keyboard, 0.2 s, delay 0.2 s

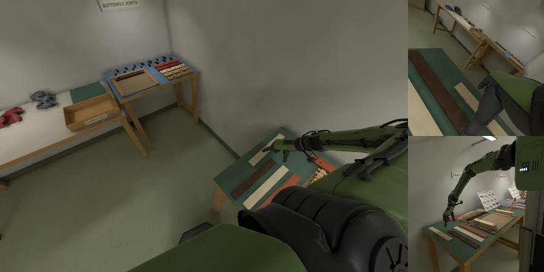R 380 646 378, -2 100 1, -84 -2 54, 71, tips 15 -12 123, 15 105 124, 7 44 74, -10 40 66. Base. Head -23 52. Camera 741, 0 78 62, 100 0 0

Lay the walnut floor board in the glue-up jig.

> a23 f17 s19 e5 x27 index 0 -8 -13
